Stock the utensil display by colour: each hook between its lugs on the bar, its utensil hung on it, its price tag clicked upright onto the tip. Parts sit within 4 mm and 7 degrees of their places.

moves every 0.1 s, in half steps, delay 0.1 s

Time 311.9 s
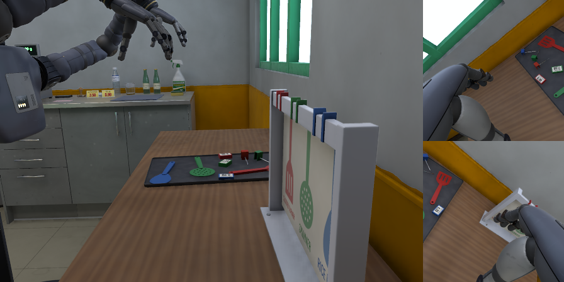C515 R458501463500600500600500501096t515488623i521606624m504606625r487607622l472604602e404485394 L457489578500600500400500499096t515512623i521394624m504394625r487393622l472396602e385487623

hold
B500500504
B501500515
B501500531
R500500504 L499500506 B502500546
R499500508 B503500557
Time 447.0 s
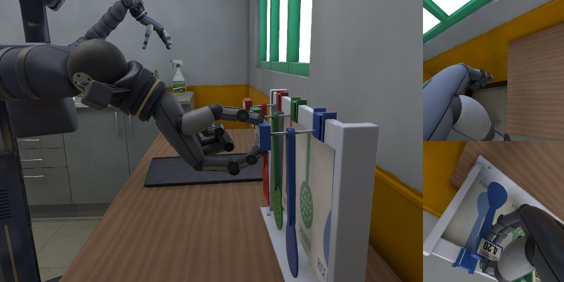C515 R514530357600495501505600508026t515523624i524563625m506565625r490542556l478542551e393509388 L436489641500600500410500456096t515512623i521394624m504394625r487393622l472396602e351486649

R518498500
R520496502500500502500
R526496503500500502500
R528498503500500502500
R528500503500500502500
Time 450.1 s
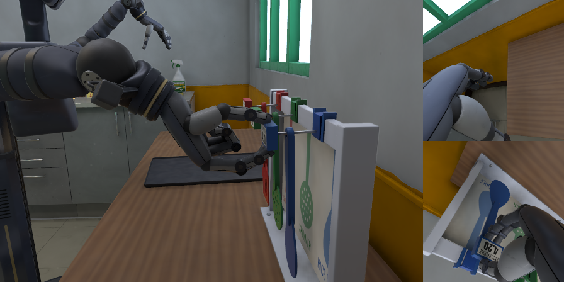C515 R516530357600495501504600508030t515520624i524565626m506566625r490542556l478542551e395510388 L436489640500600500410500456096t515512623i521394624m504394625r487393622l472396602e351486650

Rt500498499i500504499m500504499
Rt500495500i500508500m500507500r500499501l500499501
R498500500i500510500m500509500r500497503l500499504
R488500501t500498500r500499506l500499503
R476500501r500500505l501499505
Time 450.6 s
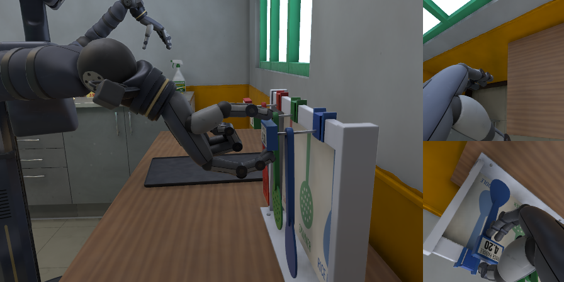C515 R516530357600495501505600508044t514516624i524575625m506575625r490540560l478540554e394510388 L436489641500600500410500456096t515512623i521394624m504394625r487393622l472396602e351486650

R460500499t501501500r500500503l501499504
R444500498r500500502l501499504
R428502500r500500502l500500502
R421502501r500500502l500500501
R424500499r500500502
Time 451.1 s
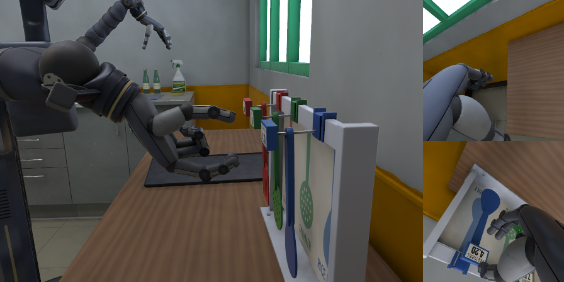C515 R500530357600495501505600508044t515517624i524576625m506576625r490540564l478539559e379510389 L436489641500600500410500456096t515512623i521394624m504394625r487393622l472396602e351486650

R436500499
R456500499r500500501
R476500499
hold
hold
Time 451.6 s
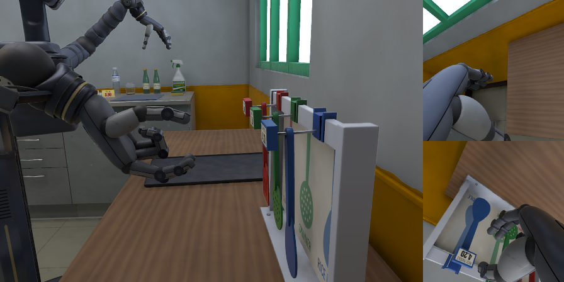C515 R489530357600495501505600508044t515517624i524576625m506576625r490540566l479539559e370511391 L436489641500600500410500456096t515512623i521394624m504394625r487393622l472396602e351486650

hold
R500500502
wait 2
Ri500501500
Rt499495501i498507501m499492497
Rt500485501i496516501m499475482
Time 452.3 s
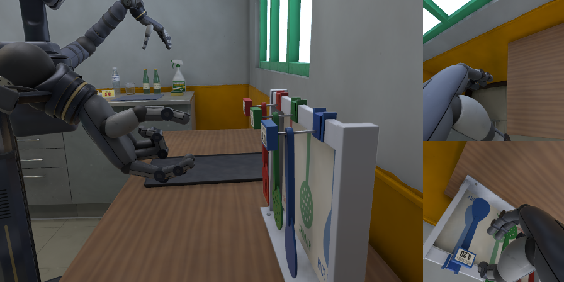C515 R489530357600495501505600508045t515517624i524577626m506576625r490540566l479539559e370511391 L436489641500600500410500456096t515512623i521394624m504394625r487393622l472396602e351486650

Rt500477500i494523499m499472466
Rt500478498i494520498m501479457
Rt500486497i495512497m501491474
Rm501499487
Rm500500495
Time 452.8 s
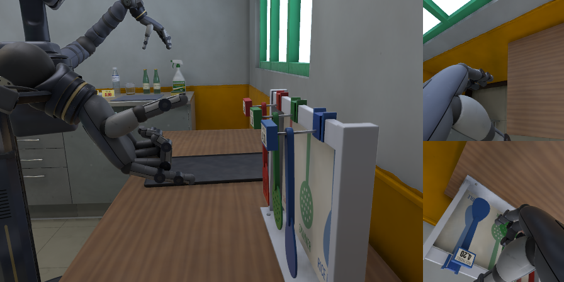C515 R489530357600495501505600508069t515489623i516604624m506543579r490540566l479539559e370511391 L436489641500600500410500456096t515512623i521394624m504394625r487393622l472396602e351486650

Ri500501500m500500496
hold
hold
R498502500494498497500t500514502i500488502
R496506500489496495500t500517500
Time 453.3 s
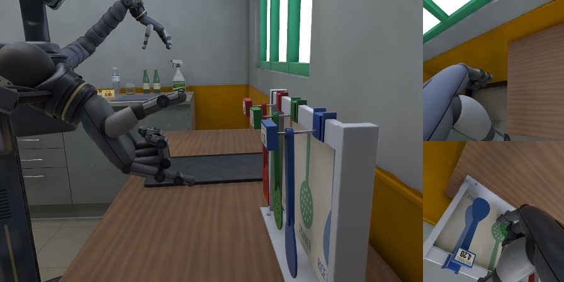C515 R489531357600495502505600506066t515491623i515602625m506543574r490540566l479539559e369511391 L436489641500600500410500456096t515512623i521394624m504394625r487393622l472396602e351486650

R494512497479494492500t500516495i500488500
R493518495471492487500t500512488i499489491e485546506
R490524497462488483500t501511485i500488486
R492526497456484483500t501511488i501489484
R496528498453482487500t501511494i501490491
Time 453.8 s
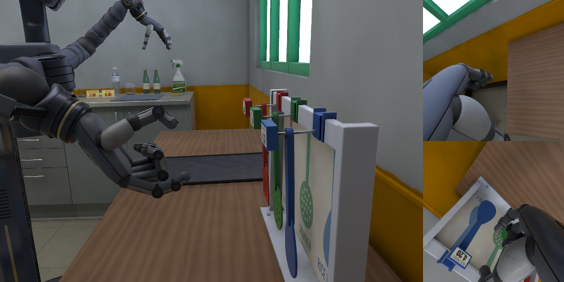C515 R488535357598486512516597482033t516514610i515581614m506543574r490540566l479539559e365523394 L436489641500600500410500455096t515512623i521394624m504394625r487393622l472396602e352486649

R500528498455480489500t501505498i501496496
R504526500453480491500t500504499i501495498m500500499r500500499
R510524501452480494500t500500499i500496500m500500501r500500501
R516524502452480498500t500501500m500500501r500500501
R522522503451482502500t500501500
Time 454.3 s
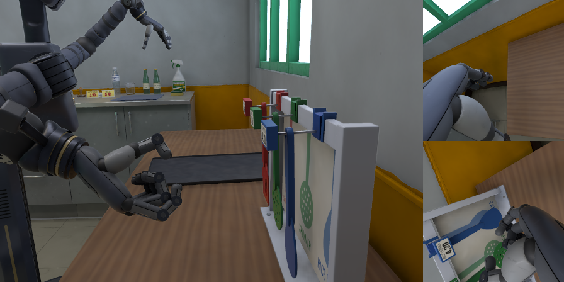C515 R489542358592488536531580448020t516522606i517571608m506543574r490540566l479539559e369537396 L436489641500600500410500456096t515512623i521394624m504394625r487393622l472396602e351486649

R526520503453484507500i501496499m500500499r500500499
R530518505452486513500t501507498i502491497m500500497r500500497l500500498
R534518506452492515500t501500500i500501500m500500499r500501500l500500501e524476487
R538518506452498517500i499504501m500500501r500500501e522464484
R536516504456502517500t500497501
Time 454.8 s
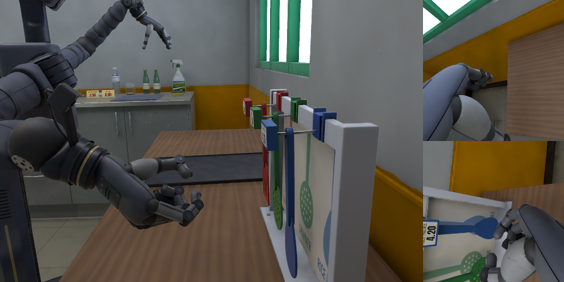C515 R496548359587516547533553422015t517526606i518567607m506543573r490540565l478539559e375533393 L436489641500600500410500456096t515512623i521394624m504394625r487393622l472396602e351486649

R534514502462506518500
R530512501466508514500
R526510503471510511500
R522510503473512509500
R520510500475514509500
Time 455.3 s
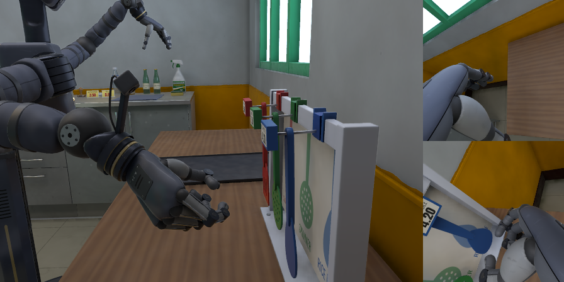C515 R504553359585541532522528407018t517524606i517570608m506543574r490540566l478539560e381523390 L436489641500600500410500456096t515512623i521394624m504394625r487393622l472396602e351486649

R521508496475516507500
R521508494473518505500
R519510496473518505500
R516508498477516503500
R510506497484514502500
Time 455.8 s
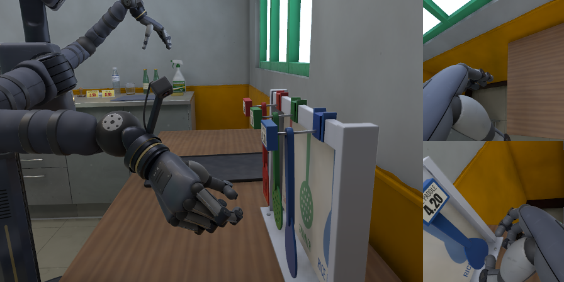C515 R510556357586551507505504400018t517524606i517570608m506543574r490540566l478539560e388531390 L436489641500600500410500456096t515512623i521394624m504394625r487393622l472396602e351486649

R506504499488508501500
R502502498494504501500
hold
R500498500
hold
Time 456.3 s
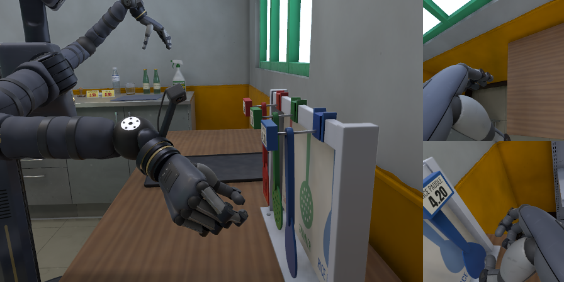C515 R511557357586552500501499400018t517524606i517570608m506543574r490540566l478539560e390532390 L436489641500600500410500456096t515512623i521394624m504394625r487393622l472396602e351486649

hold
hold
R504500500
R512500499
R524500501e522504501
R532500502
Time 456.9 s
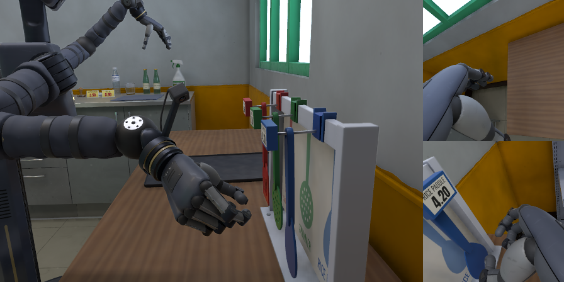C515 R514557357586552500501499400018t517524606i517570608m506543574r490540566l478539560e393532390 L436489641500600500410500456096t515512623i521394624m504394625r487393622l472396602e351486649

R538500500500500498500
R540498501
R538498500
R536498502
R528500501
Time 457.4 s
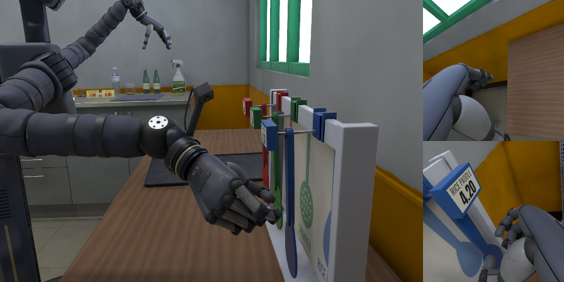C515 R524556357586551500501499400018t517524606i517570608m506543574r490540566l478539560e403530390 L436489641500600500410500456096t515512623i521394624m504394625r487393622l472396602e351486649

R520500500
R512500499
R508498501
hold
hold
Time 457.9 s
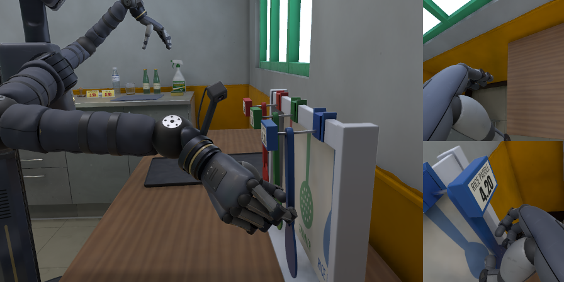C515 R527556357586551500501499400018t517524606i517570608m506543574r490540566l478539560e406528391 L436489641500600500410500456096t515512623i521394624m504394625r487393622l472396602e351486649

hold
Rt500505500i500495500
hold
Ri500495500
Ri500495500
Rt500501500i500495500
Rt500502500i500495500
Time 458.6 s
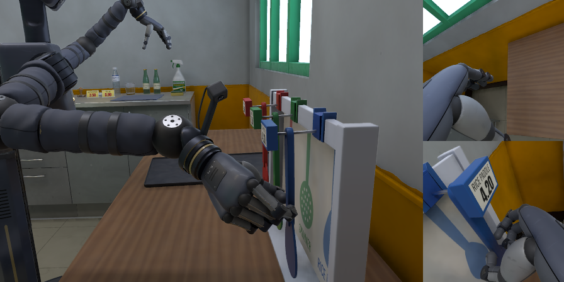C515 R527556357586551500501499400010t517529606i518564608m506543574r490540566l478539560e406528391 L436489641500600500410500456096t515512623i521394624m504394625r487393622l472396602e351486649

Rt501503500i501495500
Rt501504500i501495500
Rt500500499i500498499
R500500500t500503498i501496497m500500498r500500498l501500498
Rt500506497i501494496m500500497r500500497l501500497
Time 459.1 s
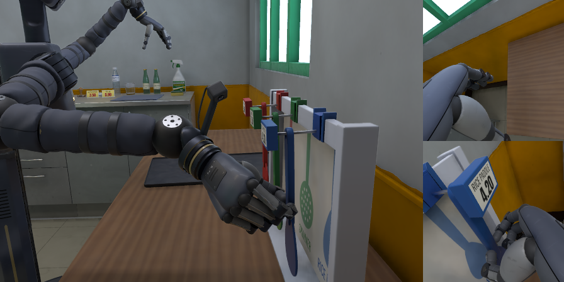C515 R527556357586551500501499400006t518530607i518559608m506543574r490540566l478539560e406528391 L436489641500600500410500456096t515512623i521394624m504394625r487393622l472396602e351486649

Rt500507497i501493496m500500497r500500497
Rt500508497i501491496m500500497r500500497l501500497
Rm500500497r500500497
R500500500502500500500m500500497r500500497l500500498
Rt501507496m500500497r500500497l500500498
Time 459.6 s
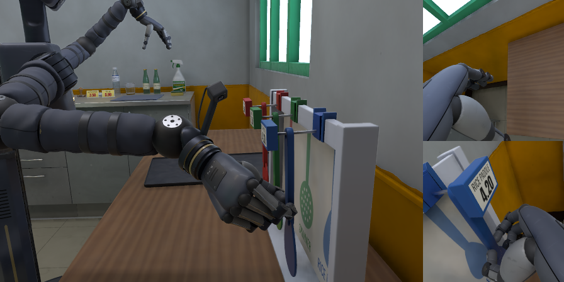C515 R527556357586551500501499400004t517532607i518560608m506543569r490540561l479539555e406528391 L436489641500600500410500456096t515512623i521394624m504394625r487393622l472396602e351486649

hold
R500500500t501506497i502492496m500500497r500501497l500501498
R500498500t500505497i501493496m500500497l500501498
Ri501493497
R504496500t500504498i501494497m500501498r499501499l500501499
R506496501l500501499
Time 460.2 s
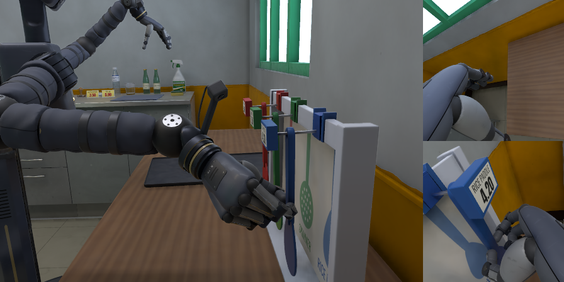C515 R527556357586551501501500400004t517532607i518560609m506544564r490541557l479540552e407528391 L436489641500600500410500456096t515512623i521394624m504394625r487393622l472396602e351486649

R508498501m500501499r500502499
R506500501t500503498
R504502500r500501500
R502504500m500500501
hold
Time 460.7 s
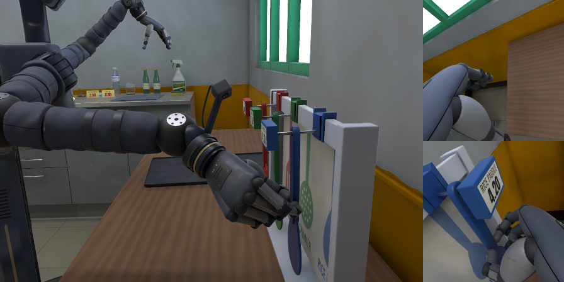C515 R529556357586551501501500400005t517532607i518560609m506545563r490543556l478541551e408527391 L436489641500600500410500456096t515512623i521394624m504394625r487393622l472396602e351486649

R500502500
Ri501495497e500508502
Rl500500501
hold
hold
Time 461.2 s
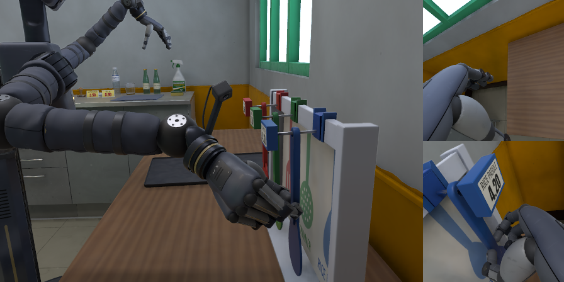C515 R529556357586551501501500400005t518532607i518560608m506545564r490543557l478541552e408528391 L436489641500600500410500456096t515512623i521394624m504394625r487393622l472396602e351486649

R498498498
hold
R498498500
R500500502
R500502502
hold
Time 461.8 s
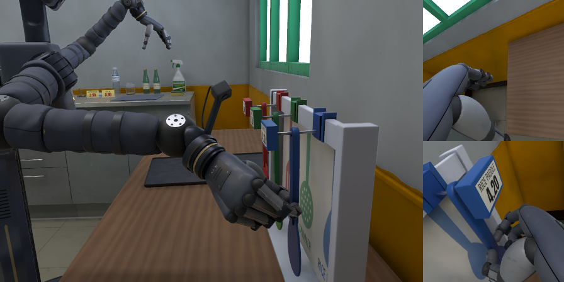C515 R529556357586551501501500400005t518532607i518560608m506545564r490543557l478541552e408528391 L436489641500600500410500456096t515512623i521394624m504394625r487393622l472396602e351486649

hold
L500500500
Rt500502499i501496498
Rt500501500i500499500
Rt500499500i500501500
Rt500498500i500502500
Rt500496501i500503499
Rt500495501i500504500
Rt499492499i498510500m500499505r500499502l500500502
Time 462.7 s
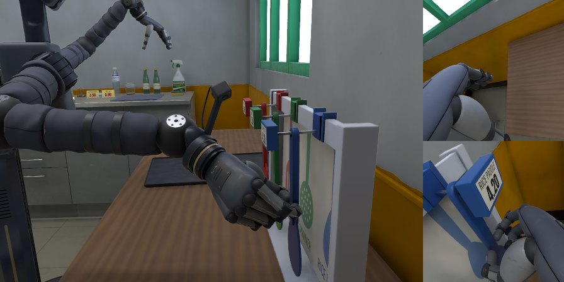C515 R529556357586551501501500400010t518529607i518563608m506545564r490543557l478541552e408528391 L436489641500600500410500456096t515512623i521394624m504394625r487393622l472396602e351486650

Rt499493499m500500506r500498506l501497503
Rt499496499m500500506l500499503
Rm500500505
Rm500499504r500500502l500500502
Rr500500502
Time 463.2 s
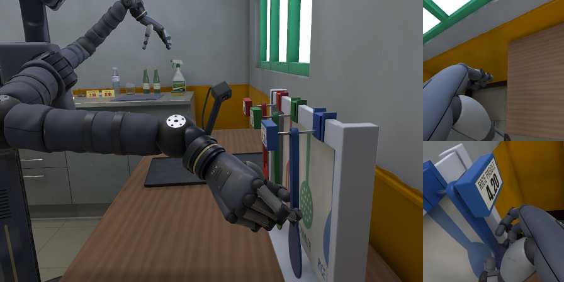C515 R529556357586551501501500400022t516521606i516572608m506544572r490541562l478540555e408528391 L436489641500600500410500456096t515512623i521394624m504394625r487393622l472396602e351486650

Rr500500502l501500502
Rm500500501r500500502
Rl500500502
R498500500r500500501
R494500499l500500501
R490500499l501500501
R484500500
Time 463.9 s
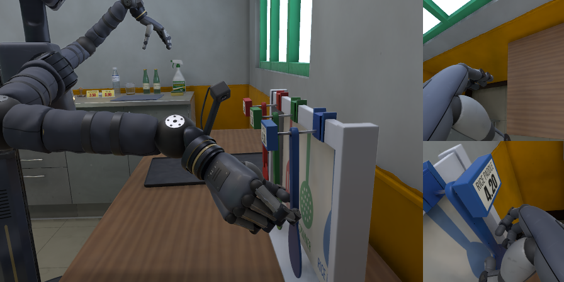C515 R528556357586551501501500400021t516521606i516572608m506543574r490541566l478540559e407529391 L436489641500600500410500456096t515512623i521394624m504394625r487393622l472396602e351486650

R472500501
R460500499
R444500500
R432500498e431522502
R424500499
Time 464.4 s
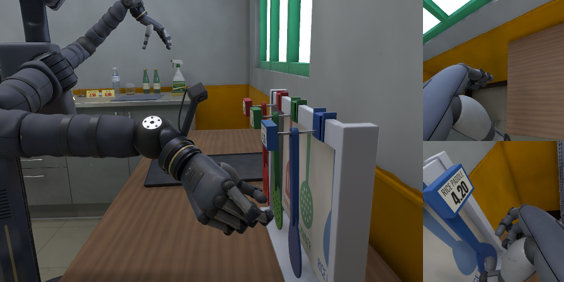C515 R515557357586551501501500400021t516521606i516572608m506543574r490541566l479540560e394532390 L436489641500600500410500456096t515512623i521394624m504394625r487393622l472396602e351486650

R419502501
R426502499
R438500499
R456500499
R472500499
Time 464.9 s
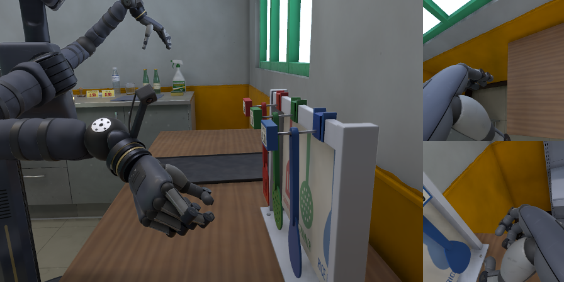C515 R498557357586551501501500400021t516521606i516572608m506543574r490541566l479540560e377533393 L436489641500600500410500456096t515512623i521394624m504394625r487393622l472396602e351486649

R488500501
hold
hold
hold
hold
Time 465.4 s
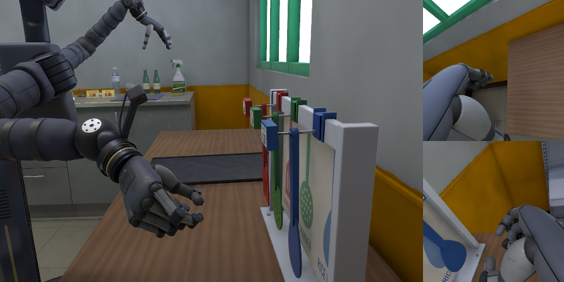C515 R496557357586551501501500400021t516521606i516572608m506543574r490541566l479540560e375533393 L436489641500600500410500456096t515512623i521394624m504394625r487393622l472396602e351486650

hold
hold
hold
hold
hold
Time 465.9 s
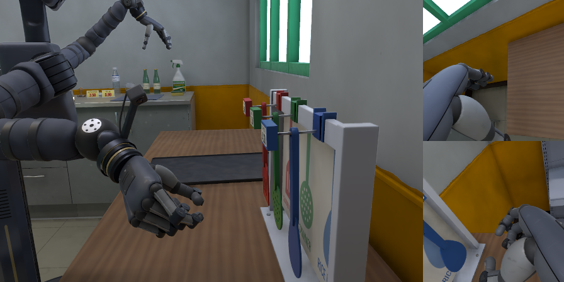C515 R496557357586551501501500400021t516521606i516572608m506543574r490541566l479540560e375533393 L436489641500600500410500456096t515512623i521394624m504394625r487393622l472396602e351486650

done
